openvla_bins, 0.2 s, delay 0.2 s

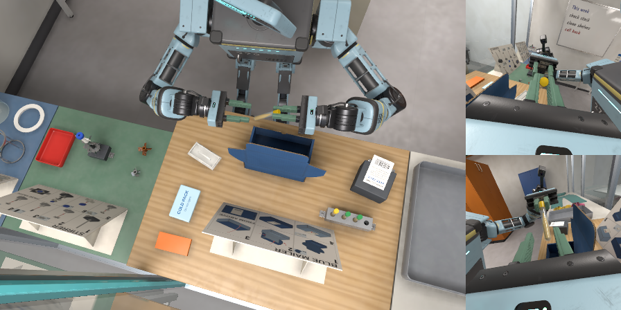R 45 -138 1151, 99 14 -6, -15 94 -32, 40. L 137 -134 1105, -98 -11 15, 15 -94 32, 15. Base. Camera 1337, -7 -33 -94

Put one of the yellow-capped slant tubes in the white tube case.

140 131 128 127 126 128 93 128 128 128 128 128 128 0 128 128 128
